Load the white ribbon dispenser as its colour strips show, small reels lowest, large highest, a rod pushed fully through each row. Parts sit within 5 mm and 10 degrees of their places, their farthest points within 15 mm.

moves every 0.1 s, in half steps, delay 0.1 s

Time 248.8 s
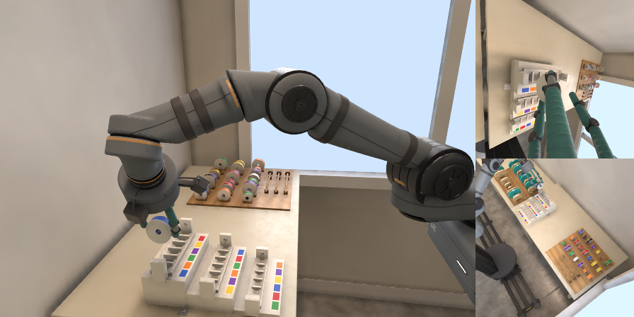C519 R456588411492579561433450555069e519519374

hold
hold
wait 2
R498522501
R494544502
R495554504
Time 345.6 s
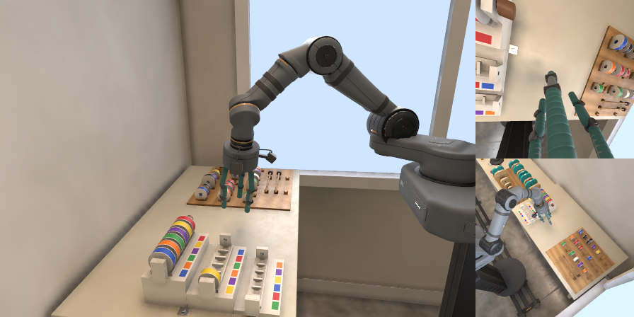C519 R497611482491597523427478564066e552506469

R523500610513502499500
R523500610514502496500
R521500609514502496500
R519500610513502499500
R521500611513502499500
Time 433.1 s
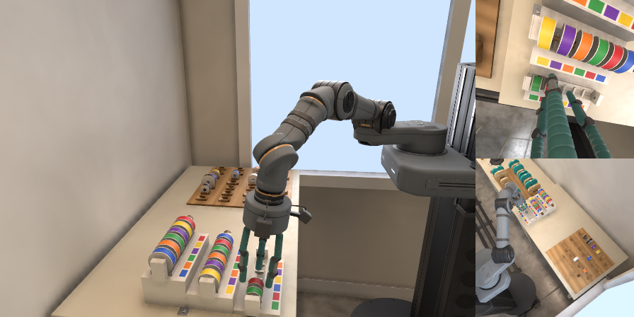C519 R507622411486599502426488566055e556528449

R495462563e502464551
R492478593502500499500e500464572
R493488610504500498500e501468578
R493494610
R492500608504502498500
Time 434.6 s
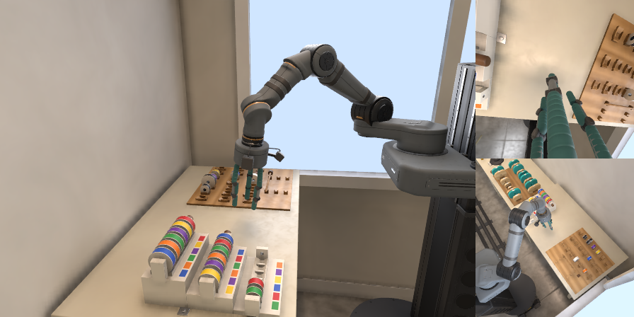C519 R502614492488599512426483565055e557510502

R492500608506500499500
R492500608e503504562
R490500609504502498500e500508561
R490500609506502499500e499506555
R492498608506500499500e499506555
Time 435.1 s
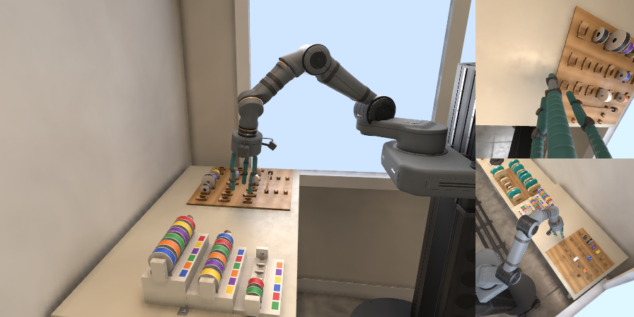C519 R500614522489598516427481565055e557511518

R492498608504500500500
R492500608504502498500
R490500609504502500500
R489500607504500500500
R492500608504500500500
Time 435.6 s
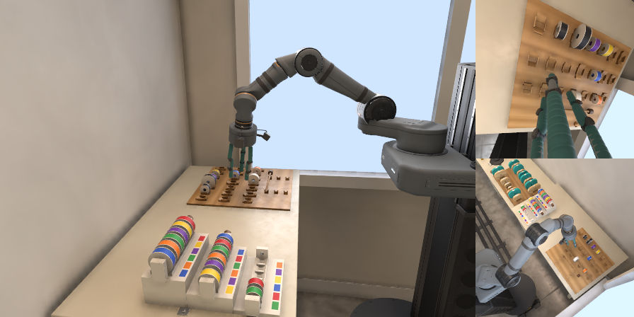C519 R498614552490598520427479565055e556514534

R492502608504500500500
R491504602504500500500
R492508593
R493510575
R493510560503500501500
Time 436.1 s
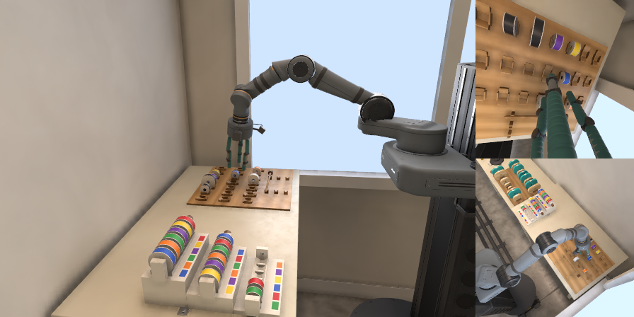C519 R497616579491597522427478564055e555521547

R495506539
R498504525
R499502513
R501502506
hold
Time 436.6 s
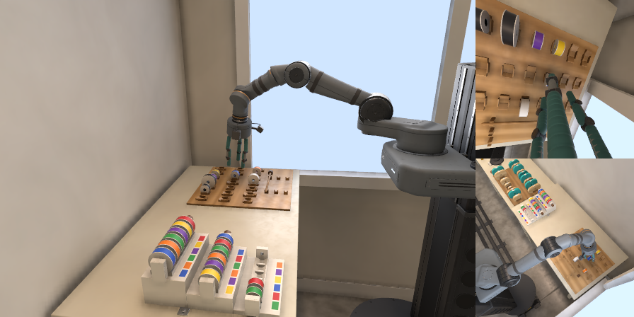C519 R496617587490597523426478564055e554524550

hold
hold
hold
R496524506
R495544513499502498500
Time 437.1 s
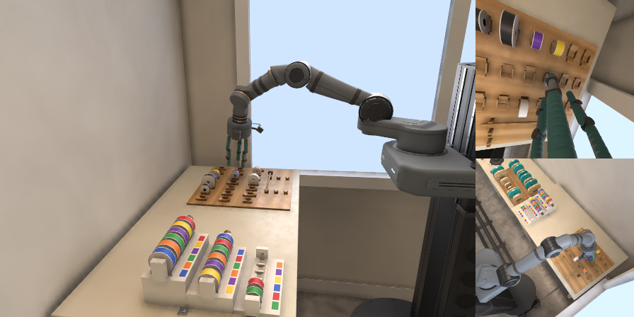C519 R496619588490597523427477564055e553526550

R495548513
R495538509
R498526505
R498518505
hold
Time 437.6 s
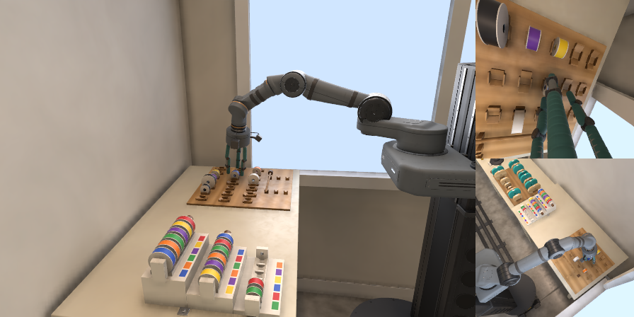C519 R495628590491597523427478565055e551533552

hold
hold
R500500500502500499486
hold
R500502500500500500500
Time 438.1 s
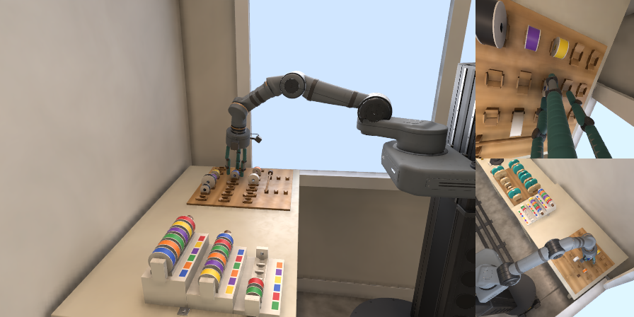C519 R495629590491597523427478565048e550533552

hold
hold
hold
R500500500500500500494
hold
hold
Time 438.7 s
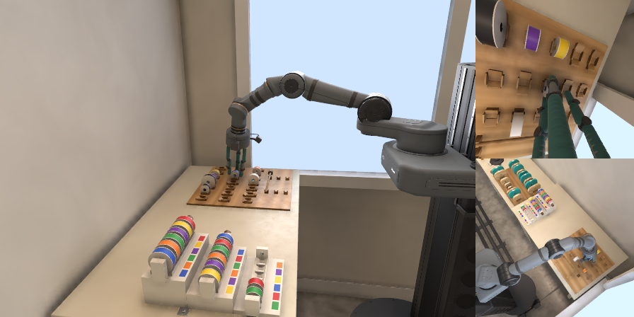C519 R495629591491597523427478565045e551533552

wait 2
R500480500
R500460496
R502458475
R505468450
R505480421e511466460
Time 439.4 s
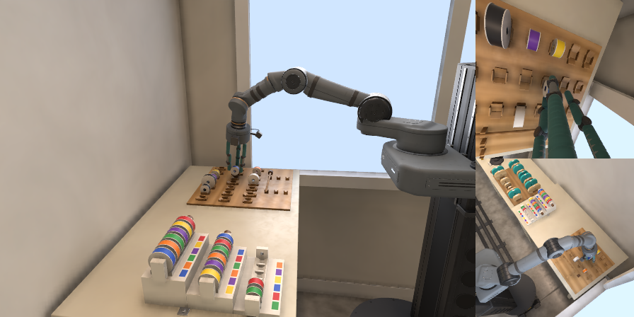C519 R495622587491597523427478565045e552526549

R508488403e509466450
R511494393e506468443
R510496391
R511498393
R512498395
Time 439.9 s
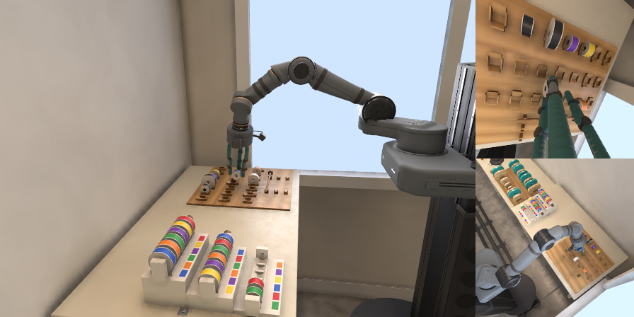C519 R497619560491597523427477564045e554518534

R511498393
R510498391
R509498394
R509498394
R509496394500500500500
